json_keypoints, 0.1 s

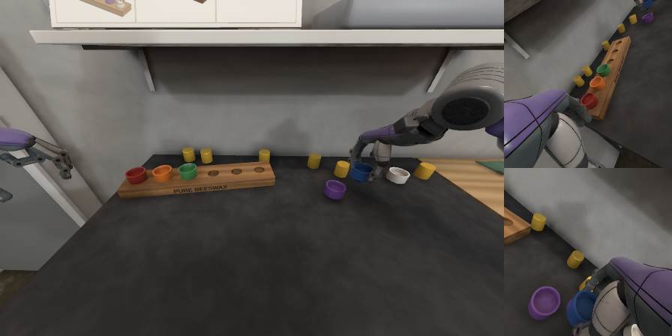R 571 -282 85, -1 0 -100, 100 10 -1, 42, tips 15 17 124, 24 75 126, 7 74 125, -10 43 56. L 477 425 122, -1 0 -100, -81 58 1, 67, tips 15 -6 125, 24 -87 125, 6 -88 125, -10 -40 66. Base. Head 0 35. Camera 224 0 334, 82 0 -57, 0 -100 0
{"right": {"points": [571.6, -281.5, 204.6, 539.9, -285.0, 84.8, 602.0, -278.9, 84.4], "thumb": [15.0, 16.8, 124.3], "index": [24.3, 74.6, 125.7], "middle": [6.6, 73.7, 125.4], "ring": [-10.0, 42.7, 55.7]}, "left": {"points": [477.8, 424.6, 241.6, 441.7, 449.7, 121.9, 512.3, 399.4, 121.4], "thumb": [15.4, -6.0, 124.7], "index": [23.9, -87.5, 125.2], "middle": [6.4, -87.8, 125.3], "ring": [-9.9, -40.2, 66.2]}, "base": [0.0, 0.0, 0.000], "head": [0.001, 0.612]}

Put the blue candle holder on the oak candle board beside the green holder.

{"right": {"points": [578.5, -237.4, 203.6, 554.4, -241.2, 83.8, 601.3, -234.6, 83.5], "thumb": [16.9, 39.2, 119.4], "index": [22.7, 62.7, 123.4], "middle": [6.2, 62.8, 122.4], "ring": [-10.0, 41.9, 56.2]}, "left": {"points": [477.5, 424.7, 241.4, 441.2, 449.8, 121.6, 512.0, 399.4, 121.2], "index": [23.9, -87.7, 125.2], "middle": [6.4, -87.3, 125.3], "ring": [-9.9, -39.9, 66.2]}, "base": [0.0, -0.2, 0.000]}
